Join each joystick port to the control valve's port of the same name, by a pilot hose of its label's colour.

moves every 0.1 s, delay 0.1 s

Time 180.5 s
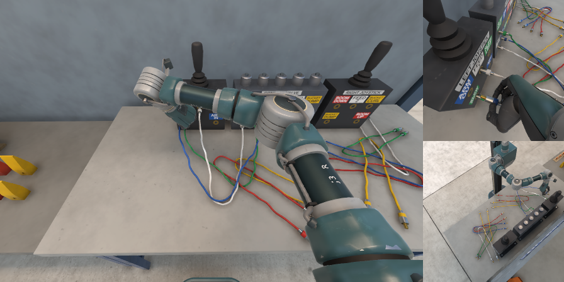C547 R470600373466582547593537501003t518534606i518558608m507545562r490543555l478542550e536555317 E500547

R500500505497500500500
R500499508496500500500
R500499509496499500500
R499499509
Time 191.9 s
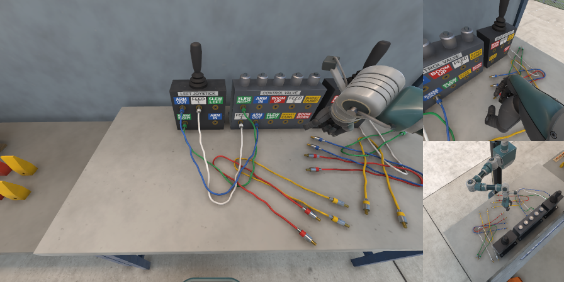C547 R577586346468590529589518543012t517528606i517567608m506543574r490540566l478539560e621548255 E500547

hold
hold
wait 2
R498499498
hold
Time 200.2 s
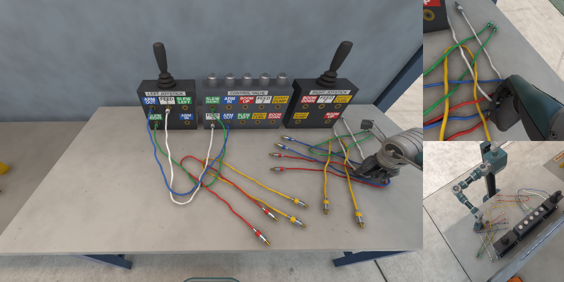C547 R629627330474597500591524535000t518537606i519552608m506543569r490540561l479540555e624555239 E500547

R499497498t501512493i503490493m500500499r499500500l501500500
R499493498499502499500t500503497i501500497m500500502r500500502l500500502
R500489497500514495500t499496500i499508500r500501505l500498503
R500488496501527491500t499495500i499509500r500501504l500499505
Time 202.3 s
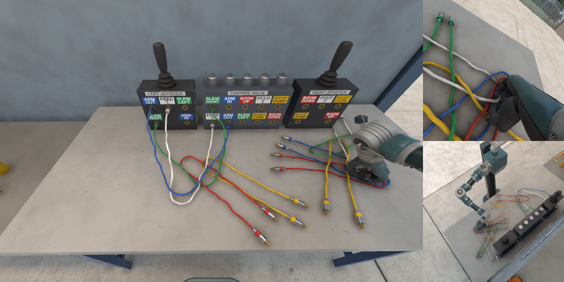C547 R629629331490599511596512477006t518532606i518562608m506543574r490541566l479539560e622557251 E500547

Rt500502500i500498500
Rt500505500i501495500
hold
Ri501495500
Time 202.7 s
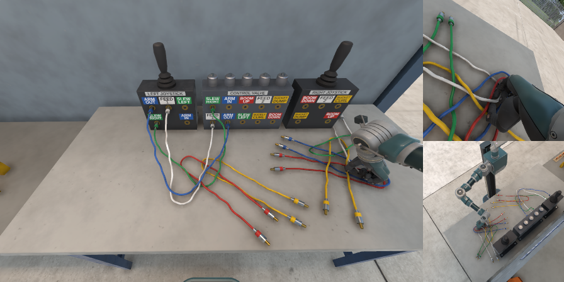C547 R629629331490599511596512477004t518533606i518561608m506544574r490541566l479539560e622557251 E500547

Ri500495500m501500500
Rt500502500i500495500
Rt500502500i500495500
Rt500503500i501495500
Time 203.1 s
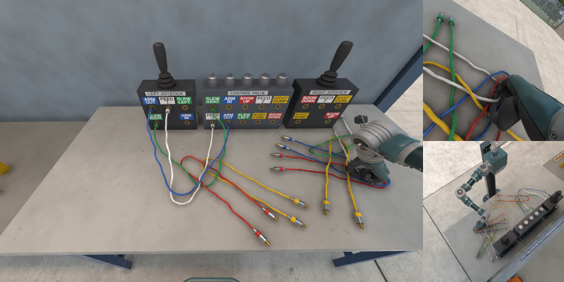C547 R629629331490599511596512477000t518536607i519555608m506544574r490541566l479539560e622557251 E500547

Rt500504500i501495499
Rt500505499i501495498
Rt500505499
Rt500506499
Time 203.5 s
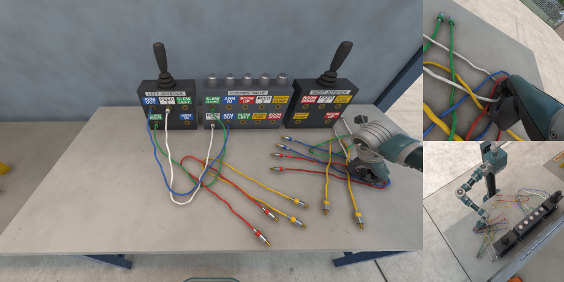C547 R629629331490599511597512477000t517538608i520549608m507544574r490541566l479539560e622557251 E500547

Ri500498499
R499499499t500506499
R499497499t500507499
R500493499t500507498
R501488498t501507498
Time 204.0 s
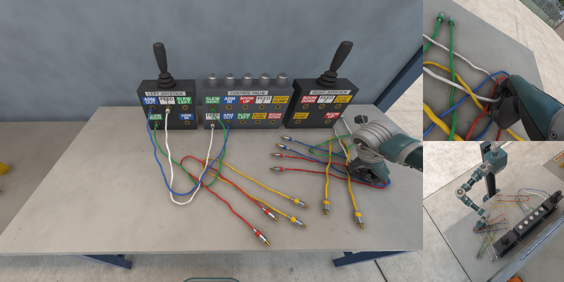C547 R629629331490599511596512477000t517540608i519551609m507544574r490541566l479539560e622557251 E500547

R502482498t501507495i501494496l500500499
R504476497t503513491i503488492m500500497r500500497l500500497
R507472497t503519485i504483486l501500497
R512468496501500499500t504521484i505481484m500500497
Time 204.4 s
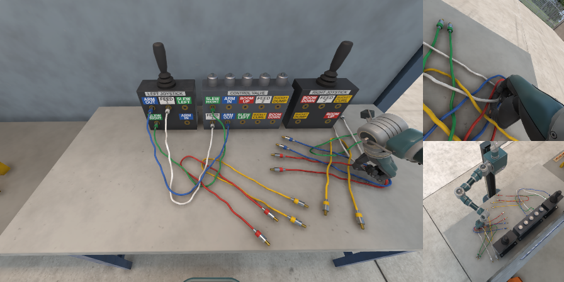C547 R630622330490599511596512477000t517541608i519551609m507544573r490541565l479539559e622556249 E500547

R516465495503501497500m500500497r500500497l501501498
R517464494505501496500t504520485m500500497l500500498
R518464494506501496500m500500497r500500497l500500498
R519464494506501495500m500500497r499500497l500500498
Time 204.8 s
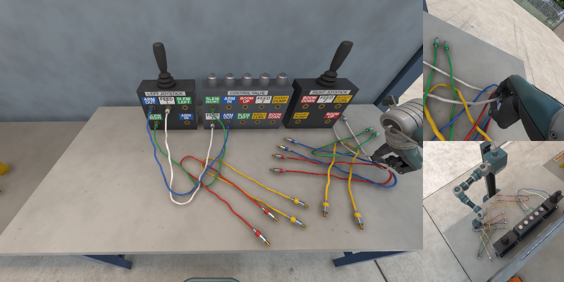C547 R636608329493599515597510477000t517542607i519551608m507544569r491541562l479540556e623554244 E500547

R518464495507501495500m500500497l500501498
R518464496507501495500m500500497r500501497l500501498
R519464497506501496500m500500497l500501498
R519464497505501496500m500500497r500501498l500501498
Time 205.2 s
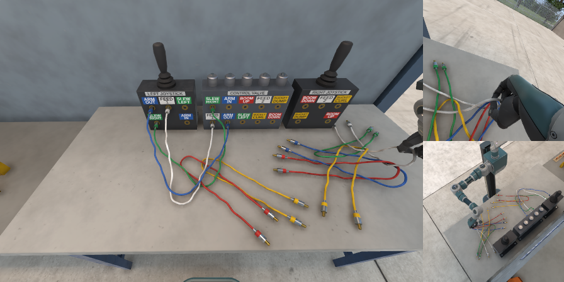C547 R645593327500597524597506476000t517542607i519551608m507544566r490541559l478541553e624553238 E500547

R518464499505501496500m500501498
R518464500505501497500r499501499l500501499
R517463502505501498500
R516463503504501498500r500501499
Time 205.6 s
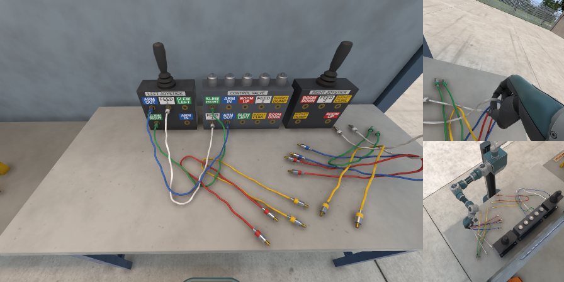C547 R654579327505595531597503475000t517542607i519551608m507545563r490542557l478542552e624552237 E500547

R516463504504502497500r500501499
R515463505504502497500
R514462506503502497500
R513462507503502498500e496489519
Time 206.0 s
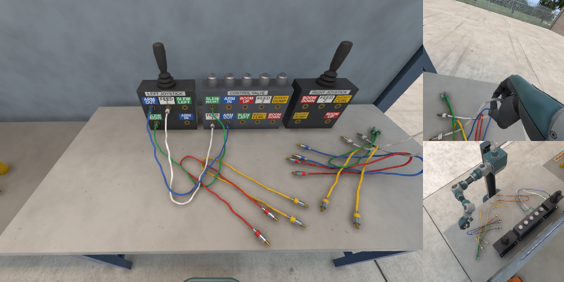C547 R661563330508593536596502473000t517542607i519551608m507545563r490543556l478542551e623551242 E500547

R512462508503502498500e495486518
R511461508503502498500
R511462507503502498500
R510465507503502498500
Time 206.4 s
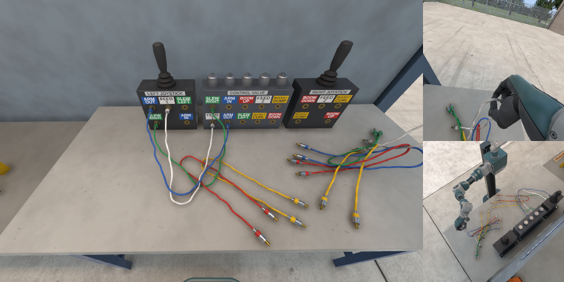C547 R667547333511591539596501471000t517542607i519551608m507545563r490543556l478542551e622545250 E500547

R508469506503502498500
R506474505502502499500
R505479504501502499500
R503485503
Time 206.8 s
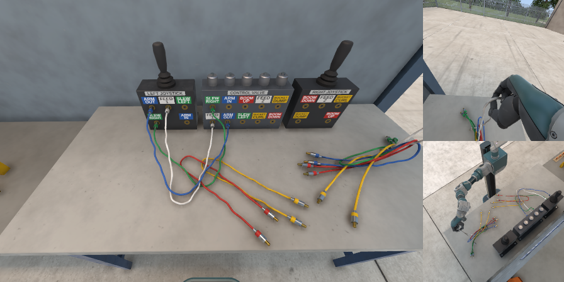C547 R671535336513590542595501468000t517542607i519551608m507545563r490543556l478542551e619539258 E500547

R501489501501501499500
R500494500
R499497499
hold
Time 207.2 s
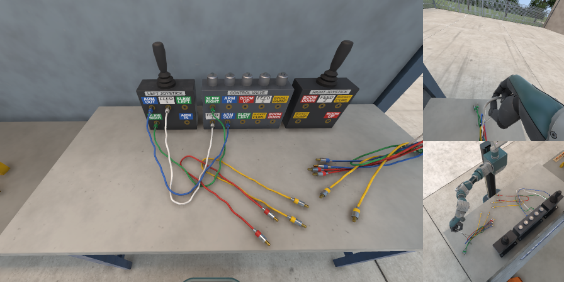C547 R673530338515589542594500467000t517542607i519551608m507545563r490543556l478542551e617536262 E500547

hold
hold
hold
R498499498
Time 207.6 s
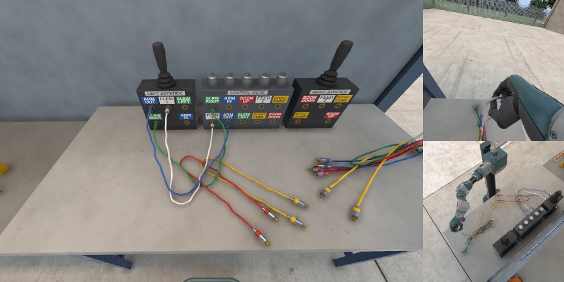C547 R673530338515589542594500467000t517542607i519551608m507545563r490543556l478542551e617536262 E500547

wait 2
E499499
E484496
E456488
E421479
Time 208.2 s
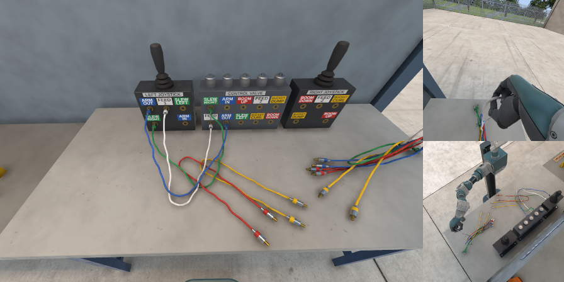C547 R669531342514589543595500469000t517542607i519551608m507545563r490543556l478542551e616536265 E498547

E393472
E378468
E383469
E405475
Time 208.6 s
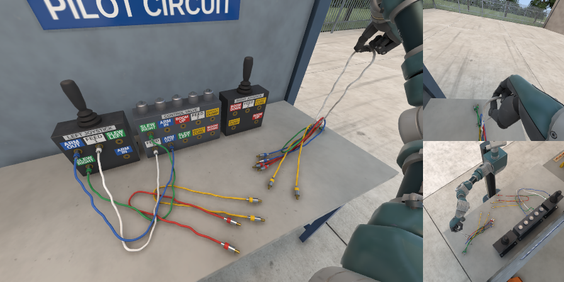C540 R607533402495589545599500512000t517542607i519551608m507545563r490543556l478542551e591539309 E474540

E440484
hold
hold
hold
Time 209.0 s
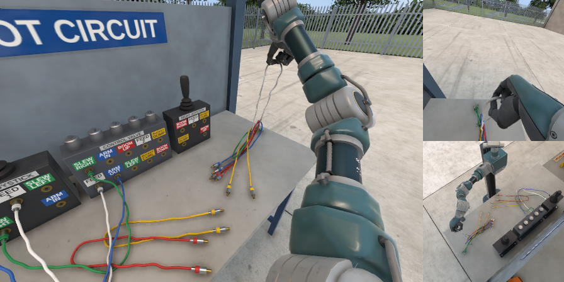C536 R558535423483589542593500537000t517542607i519551608m507545563r490543556l478542551e566540329 E458536

hold
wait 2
R498498495
R495497493
R491496489
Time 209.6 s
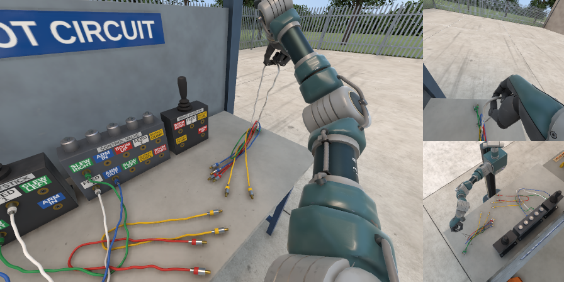C536 R556535423483589542592500538000t517542607i519551608m507545563r490543556l478542551e566540329 E458536

R488494485
R484492480
R481490477
R480488475
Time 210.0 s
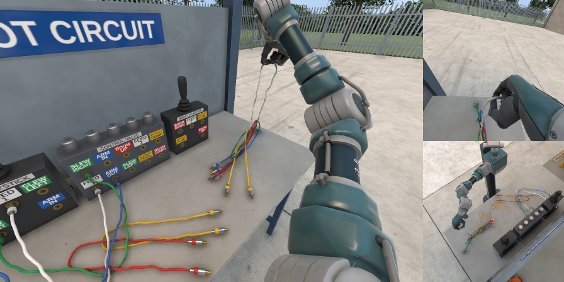C536 R551533418483589542592500538000t517542607i519551608m507545563r490543556l478542551e567541329 E458536

R481487474500499500500
R484487475
R486487477e503491496
R488487480e506482492
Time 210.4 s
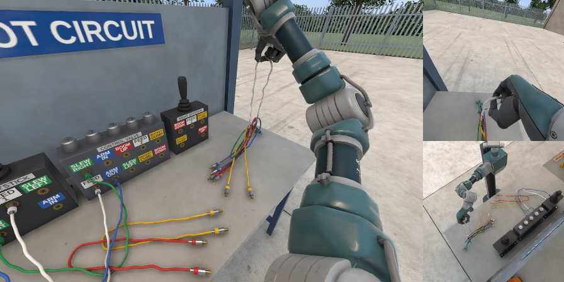C536 R543528408483589542592500539000t517542607i519551608m507545563r490543556l478542551e567540329 E458536

R490488481e509480489
R493491485e507483491
R495494489e504489494
R497496494e501493497
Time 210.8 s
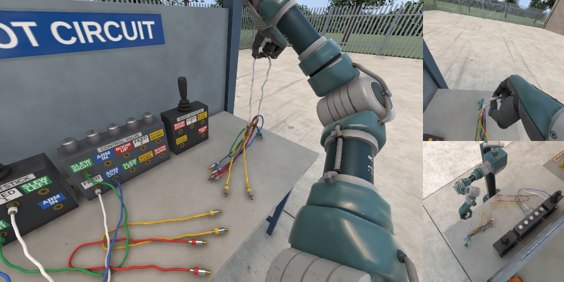C536 R539524402483589542592500539000t517542607i519551608m507545563r490543556l478542551e570533325 E458536

hold
hold
hold
hold
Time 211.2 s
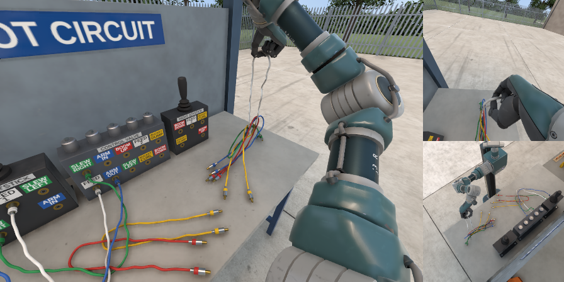C536 R538524400482589542592500539000t517542607i519551608m507545563r490543556l478542551e570531324 E458536

R500525497
R500540497
R501496499
R498444502e477465502
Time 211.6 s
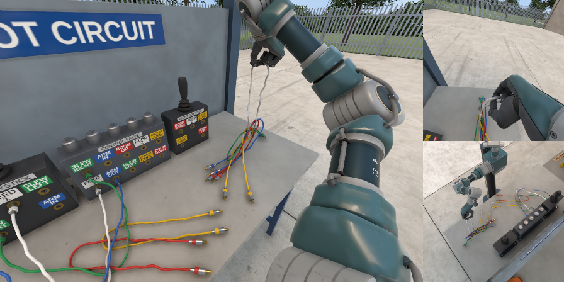C536 R539533400483589542592500539000t517542607i519551608m507545563r490543556l478542551e574537324 E458536

R485475515e478475505
R480536527e492506507
R496540518i504482485
R514500492
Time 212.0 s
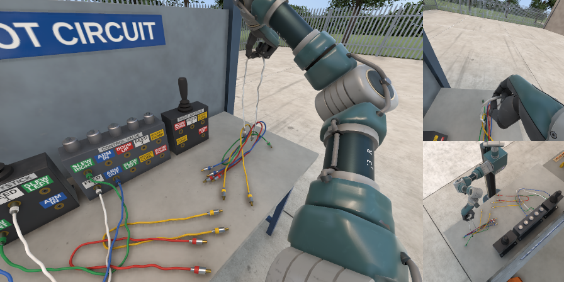C536 R534528408483589542592500539000t517542607i519551608m507545563r490543556l478542551e568531327 E458536

R523470472
R523466468
R521468473e512488487
R520471477e514479481
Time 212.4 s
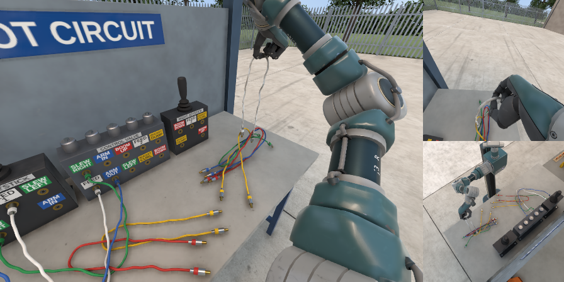C536 R541523401482589542592500539000t517542607i519551608m507545563r490543556l478542551e572532324 E458536

R495501504e502483491
R460543542e479492511
R471528531e482495510
R514469483
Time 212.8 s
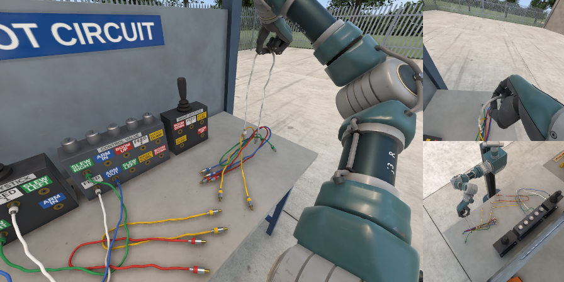C536 R538525404482589542592500539000t517542607i519551608m507545563r490543556l478542551e571525322 E458536

R528448465
R508478487e496498502
R488506511
R488509513
